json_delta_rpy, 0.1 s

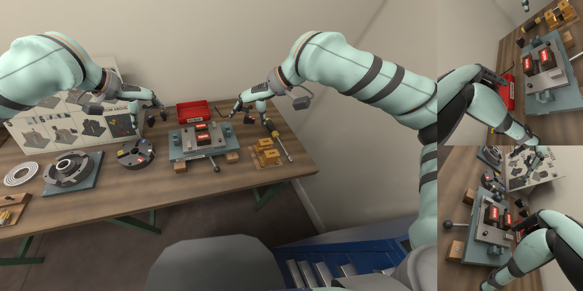R 463 -123 193, 0 0 -100, 39 92 0, 60, tips 13 -11 103, 13 88 104, 5 37 63. L 487 151 194, 0 0 -100, -60 80 0, 60, tips 13 11 103, 13 -88 104, 5 -37 63. Base. Camera 156 -8 489, 59 -7 -80, -9 -100 2

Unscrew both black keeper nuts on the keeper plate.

{"right": {"position": {"x": 0.0, "y": 1.1, "z": -0.8}, "rotation": {"roll": 0.0, "pitch": 0.0, "yaw": -1.5}, "grip": 0.65, "thumb": {"thumb_x": 0.1, "thumb_y": 4.9, "thumb_z": 0.5}, "index": {"index_x": 0.1, "index_y": -5.7, "index_z": 0.6}}, "left": {"position": {"x": 0.9, "y": -1.5, "z": -0.7}, "rotation": {"roll": 0.0, "pitch": 0.0, "yaw": -1.5}, "grip": 0.65, "thumb": {"thumb_x": 0.0, "thumb_y": -4.9, "thumb_z": 0.5}, "index": {"index_x": 0.1, "index_y": 5.7, "index_z": 0.6}}}
